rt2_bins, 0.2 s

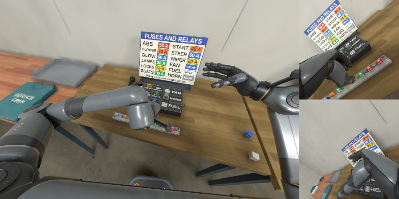R 470 -195 339, 8 99 -10, 100 -8 -5, 96, tips 17 -13 122, 29 106 123, 6 107 125, -18 107 121. L 404 5 117, 5 -1 -100, -98 21 -5, 27, tips 17 -25 124, 25 -68 125, 6 -69 125, -13 -40 67. Base. Camera 127 6 583, 65 5 -76, 8 -100 0

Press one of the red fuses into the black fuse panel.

0 128 128 128 128 128 128 0 128 128 128 128 128 128 128 128 128 128 128 128 130 119 117 128 128 128 183 128 128 128 128 128 128 128 128 128 128 128 128 128 128 128
